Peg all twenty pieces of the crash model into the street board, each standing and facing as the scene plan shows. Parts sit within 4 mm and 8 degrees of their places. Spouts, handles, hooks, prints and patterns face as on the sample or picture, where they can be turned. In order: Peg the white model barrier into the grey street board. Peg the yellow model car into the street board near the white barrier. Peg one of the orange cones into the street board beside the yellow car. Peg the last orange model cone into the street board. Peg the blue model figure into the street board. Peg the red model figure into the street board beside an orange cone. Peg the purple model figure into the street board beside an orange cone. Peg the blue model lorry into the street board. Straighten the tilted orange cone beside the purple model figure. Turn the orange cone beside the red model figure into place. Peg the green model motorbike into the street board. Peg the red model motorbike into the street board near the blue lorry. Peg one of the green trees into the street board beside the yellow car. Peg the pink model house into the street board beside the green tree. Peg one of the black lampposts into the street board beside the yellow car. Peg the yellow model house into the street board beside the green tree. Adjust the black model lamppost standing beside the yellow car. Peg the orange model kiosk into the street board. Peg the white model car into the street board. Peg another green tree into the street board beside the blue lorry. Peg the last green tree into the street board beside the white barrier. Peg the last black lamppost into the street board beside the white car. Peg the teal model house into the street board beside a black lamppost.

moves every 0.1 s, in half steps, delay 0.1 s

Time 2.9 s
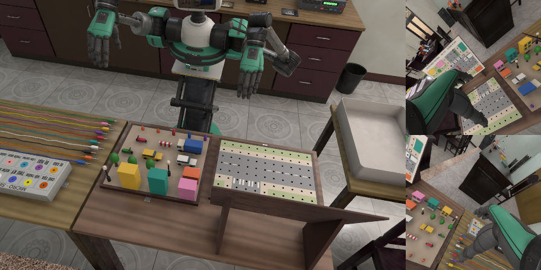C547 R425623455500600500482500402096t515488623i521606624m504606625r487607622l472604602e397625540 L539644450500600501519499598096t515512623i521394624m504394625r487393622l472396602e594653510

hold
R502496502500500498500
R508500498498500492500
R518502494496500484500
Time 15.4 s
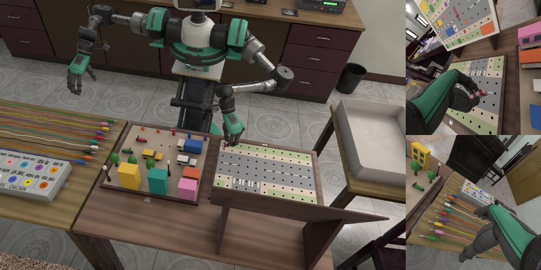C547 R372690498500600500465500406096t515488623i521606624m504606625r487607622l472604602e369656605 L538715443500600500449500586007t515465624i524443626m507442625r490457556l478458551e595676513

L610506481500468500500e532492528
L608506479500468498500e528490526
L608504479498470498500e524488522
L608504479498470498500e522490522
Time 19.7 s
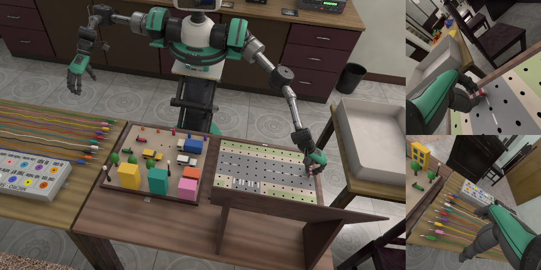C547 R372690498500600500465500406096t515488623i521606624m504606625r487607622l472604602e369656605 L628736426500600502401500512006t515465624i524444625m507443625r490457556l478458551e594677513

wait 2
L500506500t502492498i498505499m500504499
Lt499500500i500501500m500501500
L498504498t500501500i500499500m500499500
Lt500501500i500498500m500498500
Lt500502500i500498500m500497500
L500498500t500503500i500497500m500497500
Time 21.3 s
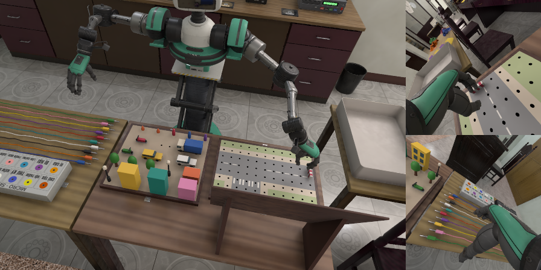C547 R372690498500600500465500407096t515488623i521606624m504606625r487607622l472604602e369656605 L614724427501600502403500525032t515477624i524429625m506429625r490459564l478460557e600674518

L388490509500530502500r500500502l501500501
L386496509500530500500
L386496507500530500500r500501501
L386496507502530502500l500501501
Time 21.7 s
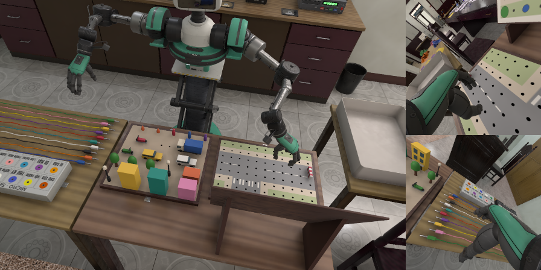C547 R372690498500600500465500406096t515488623i521606624m504606625r487607622l472604602e369656605 L594722429501600502409500542046t515484624i523423625m506423625r490459566l478460559e601674519

L388498509502530502500e482504482
L386498509500530500500e478504480
L388496509500530500500e474506478
L386496509500530502500e468508476
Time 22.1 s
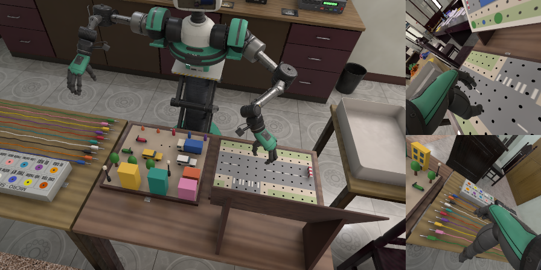C547 R372690498500600500465500406096t515488623i521606624m504606625r487607622l472604602e369656605 L568721431501600502422500563046t515484624i523423625m506423625r490460566l478461560e598676515

L388498509500530502500l501500500
L388498507500530500500
L388498509500528500500
L386498509500528502500
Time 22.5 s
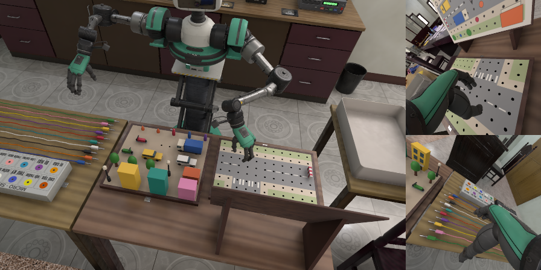C547 R372690498500600500465500406096t515488623i521606624m504606625r487607622l472604602e369656605 L547721432501600501435500576046t515484624i523423625m506423625r490460566l479461560e590678510

L386496509500530502500e452504471
L388496509500530500500e448500471
L388496509498530500500e444502473
L388496507498530502500e440502477
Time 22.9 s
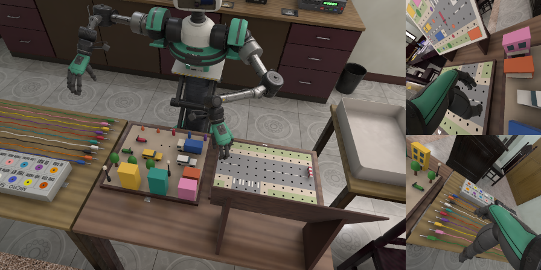C547 R372690498500600500465500406096t515488623i521606624m504606625r487607622l472604602e369656604 L521720434501600501455499589046t515484624i523423625m506423625r490460566l479461560e580679504

L388498509500530502500e438502477
L388498509500530502500e434500479
L386498509500530502500
L386494507500530500500
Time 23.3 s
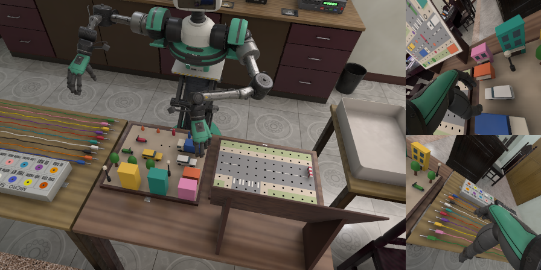C547 R372690498500600500465500407096t515488623i521606624m504606625r487607622l472604602e369656605 L498720436501600501474499597046t515484624i523423625m506423625r490460566l479461560e567680499

L388500511500530500500
L388500511498530502500
L388504509498530502500e424492495
L390508507500528502500e422490499
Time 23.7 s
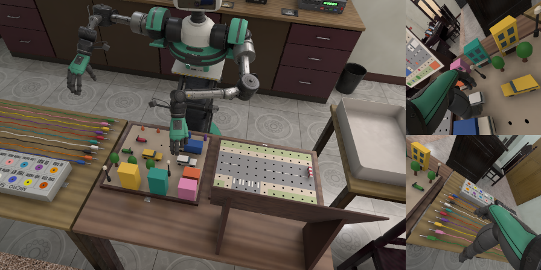C547 R372690498500600500465500407096t515488623i521606624m504606625r487607622l472604602e369656605 L475720438501600501495499600046t515484624i523423625m506423625r490460566l479461560e551679497

L404518507500524502500
L424526507500520502500
L452532503498514502500
L474534502
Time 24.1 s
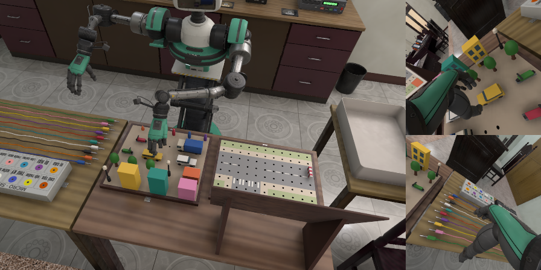C547 R372690498500600500465500406096t515488623i521606624m504606625r487607622l472604602e369656605 L455723439501600501513499599046t515484624i523423625m506423625r490460566l479461560e537679498

L492528500500502500500
L498516500
L500506500
hold
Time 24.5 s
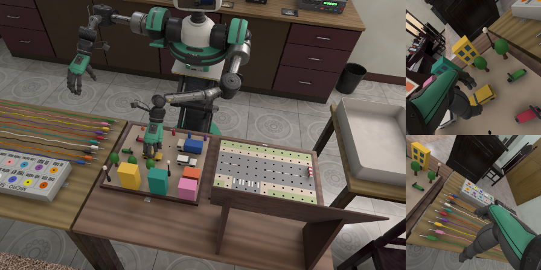C547 R372690498500600500465500406096t515488623i521606624m504606625r487607622l472604602e369656605 L451728439501600501516499599046t515484624i523423625m506423625r490460566l479461560e533681499

hold
hold
hold
L502504498
L502512498498500502500
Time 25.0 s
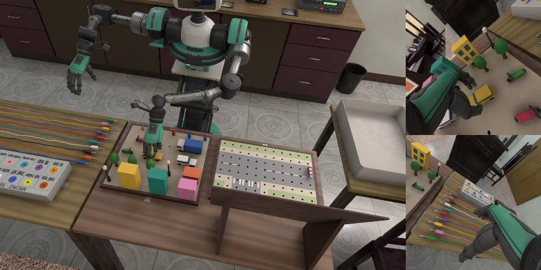C547 R372690498500600500465500407096t515488623i521606624m504606625r487607622l472604602e369656605 L451729440500600501516499599046t515484624i523423625m506423625r490460566l479461560e533681499

L500524500
L500532500t500497500i500502500m500503500
L500530500t500495500i500504500m500505500
L500524500m500505500
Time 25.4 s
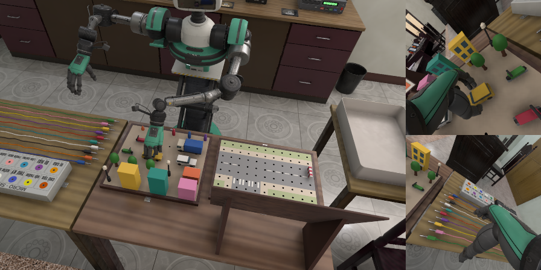C547 R372690498500600500465500407096t515488623i521606624m504606625r487607622l472604602e369656605 L451734439500600500516500599044t515483624i523424625m506424625r490460566l479461560e534683500

Lt500496500i500504500m500505500
Lt500496500i500504500m500505500
L500500500m500505500
Lt500496500i500504500m500500499
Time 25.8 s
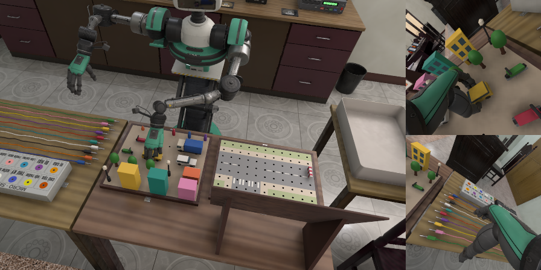C547 R372690498500600500465500406096t515488623i521606624m504606625r487607622l472604602e369656605 L451736439500600500516500599034t515478624i523429625m506429626r490460566l479461560e533684500

L500500502t500498500i501500500m500502499
Lt501492498i500502499m500505498r500499498l500500499
Lt501486497i499506499m500509498r500500497l501500497
Lt502484496i499508498m500509497
L500498500m499510497r500500497
L500494500i499508498r500500497l501500497
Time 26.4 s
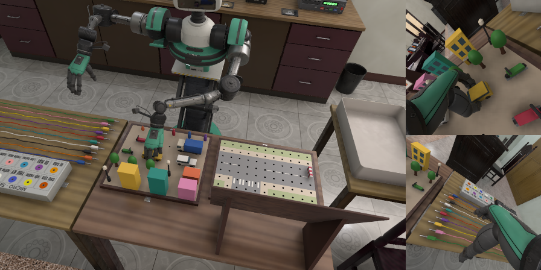C547 R372690498500600500465500406096t515488623i521606624m504606625r487607622l472604602e369656605 L451736439500600500516500599031t515476624i523430625m507430625r490460564l479461557e533684500

L500488500
L500476502t501484496r500500497
L502464502r500500497l500500498e504480492
L510450500
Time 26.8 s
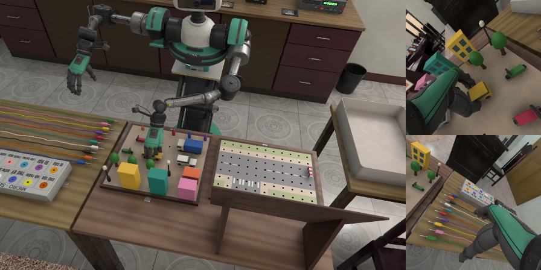C547 R372690498500600500465500406096t515488623i521606624m504606625r487607622l472604602e369656605 L451734439500600500517500599030t515476624i523430625m506431625r490460561l480461555e534684500

L524442496
L556446491r500499498l500499499
L584452487
L604468483
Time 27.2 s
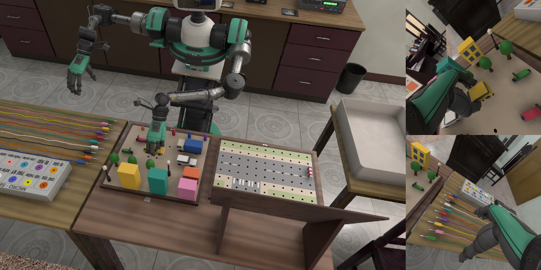C547 R372690498500600500465500406096t515488623i521606624m504606625r487607622l472604602e369656605 L456724439500600500517501599030t515476624i523430625m506431625r490460559l479461553e539680498

L610480483r500499499l500499499e596494501
L612492483e596494507
L612496483e594496513
L612504483m500509498r499499499l500499499e588502519
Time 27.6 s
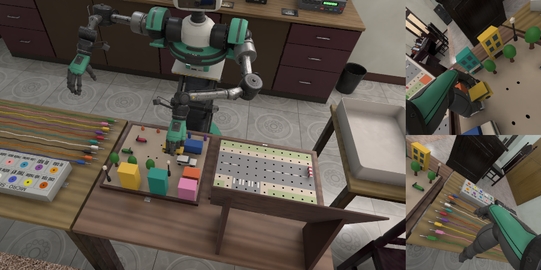C547 R372690498500600500465500406096t515488623i521606624m504606625r487607622l472604602e369656605 L478719435499600500516501599030t515476624i523430625m506431625r490459557l478459552e559679498

L610504483e584500525
L610506483500500498500e578496529
L610506483t500484496m500509497r500498499
L612506483
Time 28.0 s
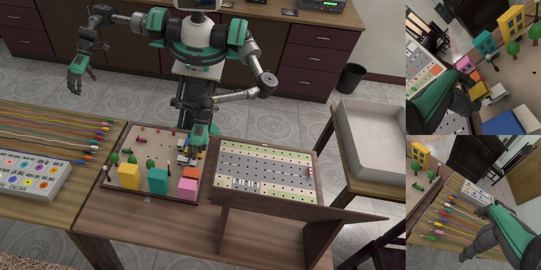C547 R372690498500600500465500406096t515488623i521606624m504606625r487607622l472604602e369656605 L501720431500600500516500599030t515476624i523430625m506431626r490458556l478458551e577679503

L612506483
L610504481
L610506483
L610504483e552484537
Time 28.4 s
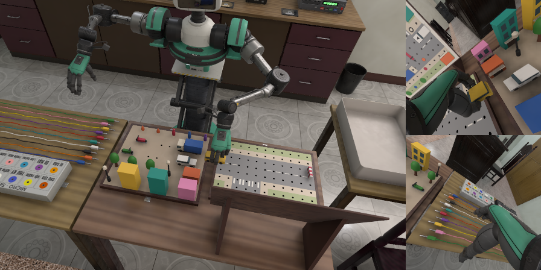C547 R372690498500600500465500406096t515488623i521606624m504606625r487607622l472604602e369656605 L523722428500600500516500599030t515476624i523430625m506431626r490457556l478458551e590678510

L610504483e546482535
L610504483e540484532
L610506483
L610506483
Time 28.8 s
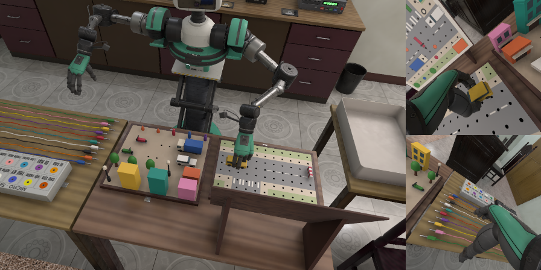C547 R372690498500600500465500406096t515488623i521606624m504606625r487607622l472604602e369656605 L546723424500600500516500599030t515476624i523430625m506431626r490457556l478458551e600675518

L610504483
L610506485
L610504483
L610504483
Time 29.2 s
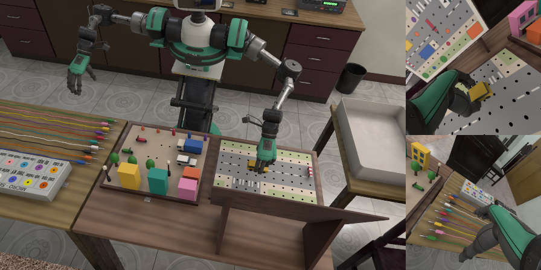C547 R372690498500600500465500406096t515488623i521606624m504606625r487607622l472604602e369656605 L566724421500600500516500599030t515476624i523430625m506431626r490457556l478458551e605673523

L610506483
L610508483
L606510483
L594512485e488500482
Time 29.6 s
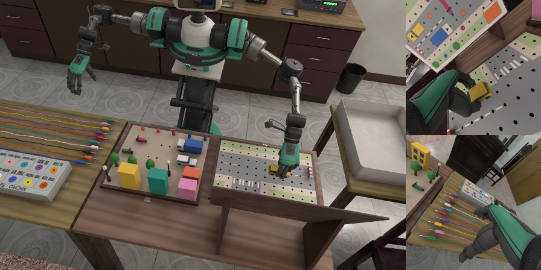C547 R372690498500600500465500406096t515488623i521606624m504606625r487607622l472604602e369656605 L591726417500600500516500599030t515476624i523431625m506431626r490457556l478458551e606673524

L578516489e484502480
L558516491500500498500e484500480
L538520494e484506482
L520516496
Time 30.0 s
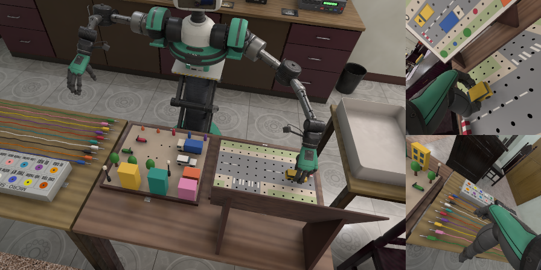C547 R372690498500600500465500407096t515488623i521606624m504606625r487607622l472604602e369656605 L608729414500600500516500599030t514476624i523431625m506431626r490457556l478458551e603674521

L508512500500500500500
hold
L500500500
hold
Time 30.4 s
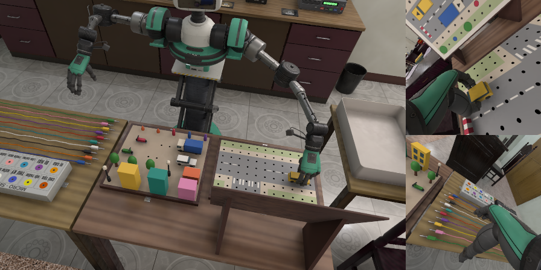C547 R372690498500600500465500406096t515488623i521606624m504606625r487607622l472604602e369656605 L611732414500600500516500599030t514476624i523431625m506431626r490457556l478458551e602675519

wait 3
L500500500
L500504500
L500506500
L500510502
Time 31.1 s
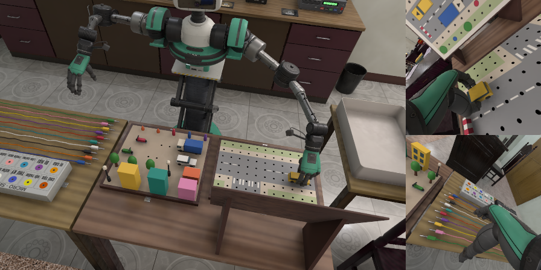C547 R372690498500600500465500406096t515488623i521606624m504606625r487607622l472604602e369656605 L611732414500600500516500599030t515476624i523431625m506431626r490457556l478458551e601675519

L500510502
L500508502
hold
L500500500
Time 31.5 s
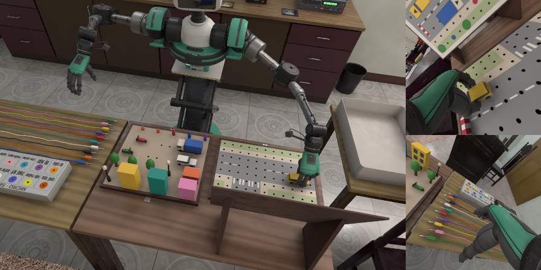C547 R372690498500600500465500406096t515488623i521606624m504606625r487607622l472604602e369656605 L611734414500600500516500599030t514476624i523431625m506431626r490457556l478458551e601676519

hold
hold
L500504500
L500510500
L500514500
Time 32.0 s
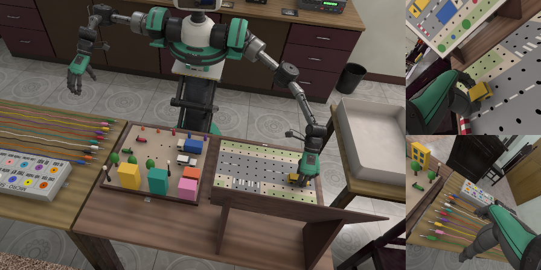C547 R372690498500600500465500406096t515488623i521606624m504606625r487607622l472604602e369656605 L611734414500600500516500599030t514476624i523431625m506431626r490457556l478458551e601676519

L500514500
hold
L500504502
hold
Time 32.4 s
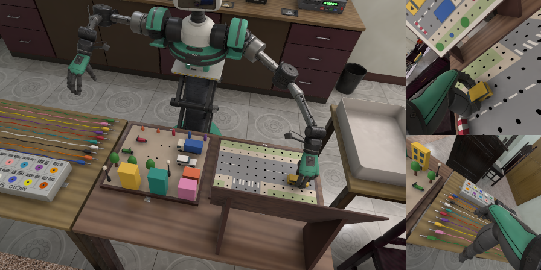C547 R372690498500600500465500406096t515488623i521606624m504606625r487607622l472604602e369656605 L611736414500600500516500599030t514476624i523431625m506431625r490457556l478458551e600677518

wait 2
L500502500t501492499i500503500m500505499
Lt500501500i500501500m500501500
Li500499500m500499500
L500502500t500501500i500498500m500498500
L500500500t500501500i500497500m500497500
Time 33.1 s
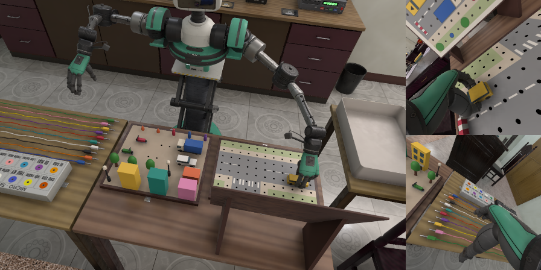C547 R372690498500600500465500406096t515488623i521606624m504606625r487607622l472604602e369656605 L611736414500600500516500599032t514478624i523430625m506430626r490457556l478458551e600677518

L500496500t500502500i500497500m500497500
L498484502t500505500i500496500m500495500r500502504l500501503
L492470504t500504500r500501503
L478456510t501503500r500502507l501502506
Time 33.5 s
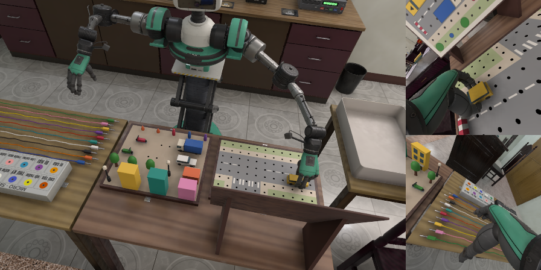C547 R372690498500600500465500406096t515488623i521606624m504606625r487607622l472604602e369656605 L611736414501600500516500599039t514480624i523426625m506426626r490457556l478459551e601676519

L460448518i500499500r500501504l501501503
L436450527r500500504
L416458535t500496500i500502500m500504499r500501504l500501504
L402470541t500495500i500504500m500506499
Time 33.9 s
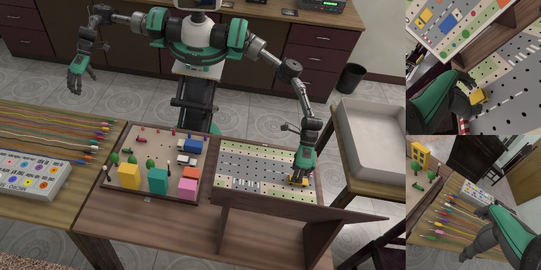C547 R372690498500600500465500406096t515488623i521606624m504606625r487607622l472604602e369656605 L603726417501600500516500599044t515483624i523424625m506424626r490459562l479460556e606673524

L397478543t500495500m500505500
L395488543t500496500i501504500m500504500
L396492541500500500500t500496500i501503500m500504500e508490510
L398494541i500504500
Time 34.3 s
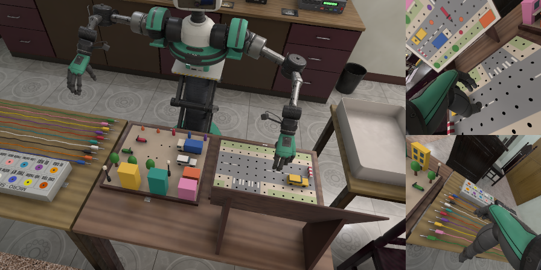C547 R372690498500600500465500406096t515488623i521606624m504606625r487607622l472604602e369656605 L582721426501600500516500599034t515478624i523428625m506429625r490460566l478462560e611670530

L398492541t500501500i500499500m501500500
L395494543t500495499i499502500m500502500l501499499
L395496543t500499500i500501500m500501500l501499500
L396496541t500497500i500501500
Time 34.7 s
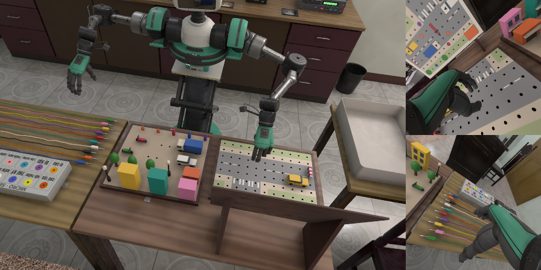C547 R372690498500600500465500406096t515488623i521606624m504606625r487607622l472604602e369656605 L561720434501600500516500599030t515476624i524430625m507432625r490460566l478461560e611670530

L398496541t501491498i500504499m500504498r500500498l500500498
L396494541t500499500i500499500m500501500r500500501l500501500e476510468
L395494543t500495499i500502500m500503500r500500499l500500499
L395494543t499505501i500499501m500498501r500500501l500500501
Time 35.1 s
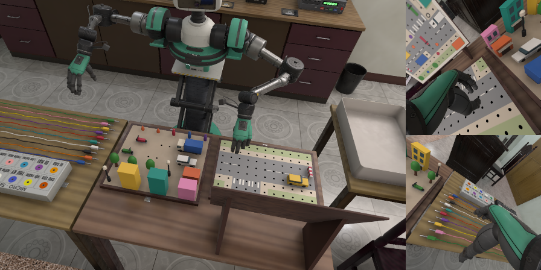C547 R372690498500600500465500406096t515488623i521606624m504606625r487607622l472604602e369656605 L540720443501600500516500599019t516469623i523434624m506435624r490460565l479461558e607673525

L395496543m500498501
L396496541
L398496541
L397496543
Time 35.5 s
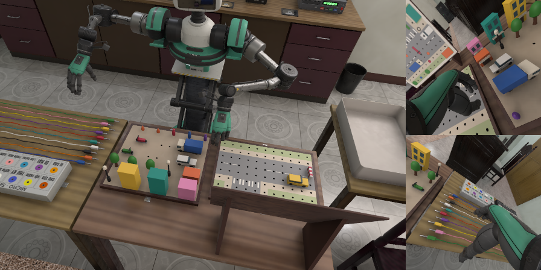C547 R372690498500600500465500407096t515488623i521606624m504606625r487607622l472604602e369656605 L519718452501600500516500599025t515473624i524432625m506433625r490460566l478461559e598677516

L395494543e431514453
L395494543e423508453
L396494541
L395496543
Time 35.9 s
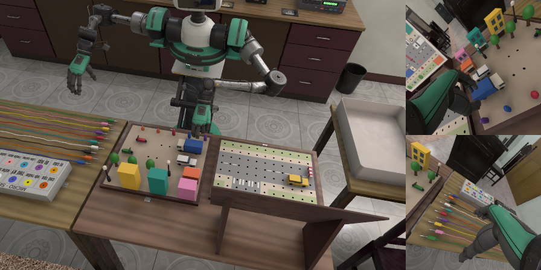C547 R372690498500600500465500407096t515488623i521606624m504606625r487607622l472604602e369656605 L500718459501600500516500599025t515473624i524432625m506433625r490460566l478461559e584680507

L397496543
L397498543
L397502543500500502500e402506481
L398510541e404504487
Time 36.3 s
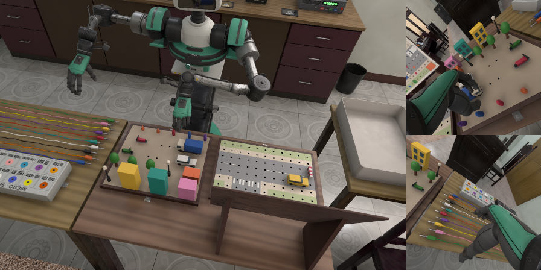C547 R372690498500600500465500407096t515488623i521606624m504606625r487607622l472604602e369656605 L476717469501600500516500599025t515473624i524432625m506433625r490460566l478461559e564683500

L402522541e408508497
L420538533e424516505
L442546523e448520509
L470548512e474520508
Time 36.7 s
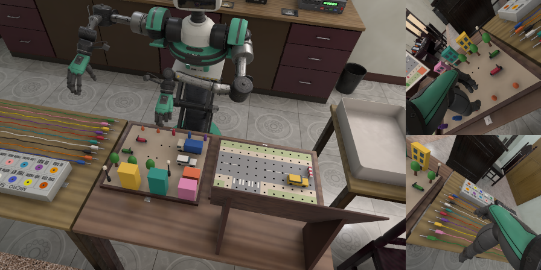C547 R372690498500600500465500407096t515488623i521606624m504606625r487607622l472604602e369656605 L457721477501600500516500599025t515473624i524432625m506433625r490460566l478461559e546685499

L488540506
L498528502
L500516500
L500508500
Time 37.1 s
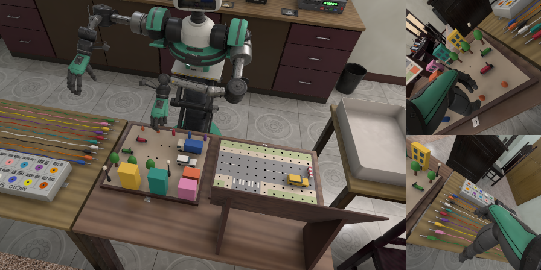C547 R372690498500600500465500406096t515488623i521606624m504606625r487607622l472604602e369656605 L452730479500600500516500599025t515473624i524432625m506433625r490460566l478461559e542688500

hold
hold
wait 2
L500504500502500500500
L500512500
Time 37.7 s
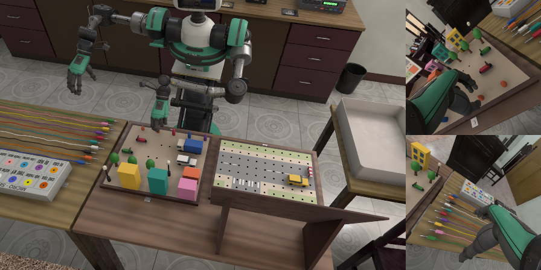C547 R372690498500600500465500407096t515488623i521606624m504606625r487607622l472604602e369656605 L452731479500600500516500599025t515473624i524432625m506433625r490460566l478461559e542689501

L500522500
L500530500t500498500i500503500m500503500
L500530500t500496500i500505500m500505500
L502524500i500505500m500506500
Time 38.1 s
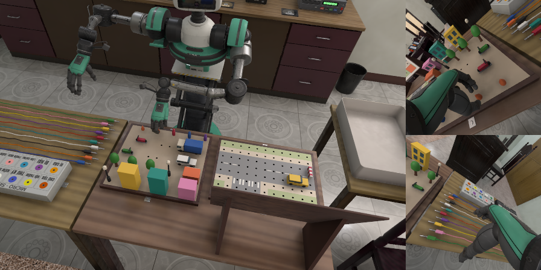C547 R372690498500600500465500406096t515488623i521606624m504606625r487607622l472604602e369656605 L452735479500600501517499599025t515473624i524433625m506433626r490460566l478461559e542690501

L502514500t500496500i500505500m500506500
Lt500497501i500505500m500506500
Lt500497500i500505500m500506500
Lt500496500i500506500m500506500
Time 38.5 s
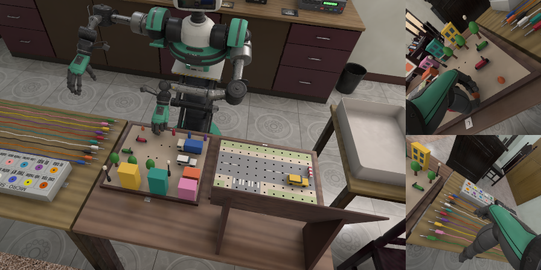C547 R372690498500600500465500406096t515488623i521606624m504606625r487607622l472604602e369656605 L453738479500600501516499599014t515469624i524439626m506441626r490460566l478461559e543692502

Lt500501500i500506500m500500499
Lt500497499i500501499m500502498
Lt501492498i499502499m500504498r500500499l500500499
Lt501490497i499502498r500500497l501500497
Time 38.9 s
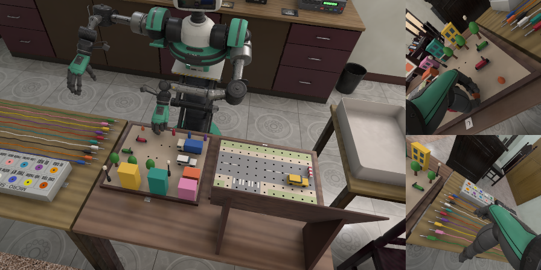C547 R372690498500600500465500406096t515488623i521606624m504606625r487607622l472604602e369656605 L453738479500600501516499599011t515469625i524443626m506442625r490460566l478461559e543692502

Lt500493498i499502499
Lt500495499r500500497
Lt500495499i499503499r500500497l500499498
hold
